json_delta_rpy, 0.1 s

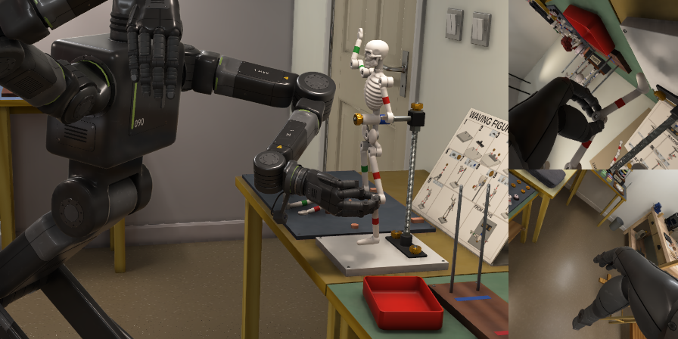R 406 -457 429, 0 0 -100, 50 -86 0, 96, tips 15 -12 123, 21 106 124, 4 106 125, -13 107 122, -28 104 102. L 578 74 139, 82 57 1, -56 80 22, 12, tips 16 -31 125, 23 -58 125, 6 -57 124, -10 -43 56, -22 -42 51. Base. Camera 1024 -1501 617, -40 88 -25, 91 42 3

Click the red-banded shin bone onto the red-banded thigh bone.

{"right": {"position": {"x": -0.2, "y": 0.3, "z": 0.2}}, "left": {"position": {"x": 1.2, "y": -0.8, "z": 0.7}, "grip": 0.00, "thumb": {"thumb_x": 0.5, "thumb_y": -1.0, "thumb_z": -1.0}, "index": {"index_x": -0.5, "index_y": 1.0, "index_z": -0.5}}}
